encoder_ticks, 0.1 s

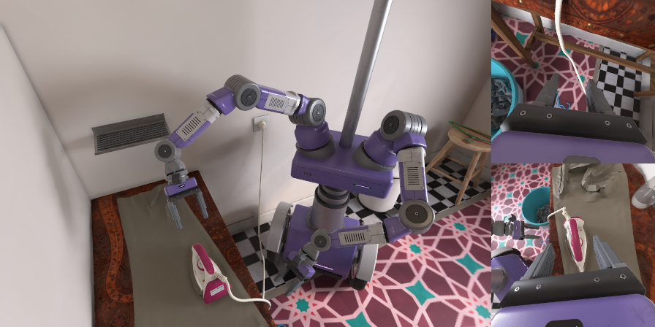R joints 27 46 -19 66 46 65 68, 563 -408 849, 44 52 -73, 77 -64 0, 74. L joints 28 108 46 88 19 -40 68, 510 -106 548, 54 -42 -73, -62 -79 0, 52. Torso joints 119. Camera 1039 -49 1526, -73 -28 -62, -35 94 0
2353,2569,1837,2797,2570,2787,2823,74,2369,3275,2569,3048,2261,1587,2819,52,119

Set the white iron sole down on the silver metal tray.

2353,2568,1837,2797,2570,2787,2823,74,2359,3316,2555,3035,2173,1553,2909,52,119
